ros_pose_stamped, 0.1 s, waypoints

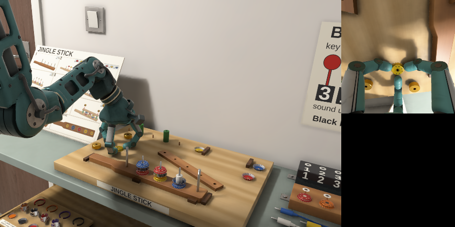R 470 49 24, 0 0 -100, -77 64 0, 30, tips 0 -24 136, 20 12 137, -20 12 137. Base. Camera -133 -460 414, 82 46 -33, 50 -86 5
pose: {position: {x: 0.4699, y: 0.0494, z: 0.0242}, orientation: {x: -0.424, y: 0.906, z: 0.000, w: 0.000}}
gripper: {position: 0.0302}
thumb: {thumb_x: 0.0000, thumb_y: -0.0236, thumb_z: 0.1363}
index: {index_x: 0.0200, index_y: 0.0115, index_z: 0.1365}
middle: {middle_x: -0.0204, middle_y: 0.0118, middle_z: 0.1365}
base: {forward: 0.0000, left: 0.0000, turn_left: 0.000}

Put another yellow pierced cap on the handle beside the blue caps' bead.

pose: {position: {x: 0.4707, y: 0.0504, z: 0.0241}, orientation: {x: -0.427, y: 0.904, z: 0.000, w: 0.000}}
gripper: {position: 0.0296}
thumb: {thumb_x: 0.0000, thumb_y: -0.0212, thumb_z: 0.1363}
index: {index_x: 0.0180, index_y: 0.0100, index_z: 0.1366}
middle: {middle_x: -0.0183, middle_y: 0.0102, middle_z: 0.1366}
